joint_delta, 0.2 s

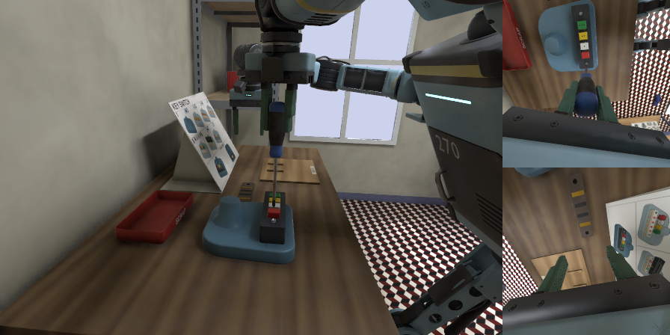R joints 120 40 -84 83 -87 99 -46, 574 -256 183, -1 0 -100, 100 0 -1, 66. L joints 148 24 -105 93 119 -87 135, 489 92 267, -1 0 -100, -94 34 1, 29. Torso joints 409. Base. Camera 487 644 364, 8 -95 -31, -100 -9 2

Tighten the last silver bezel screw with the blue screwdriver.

R499500499500499499500500 L515496477499513512650471 B500500500
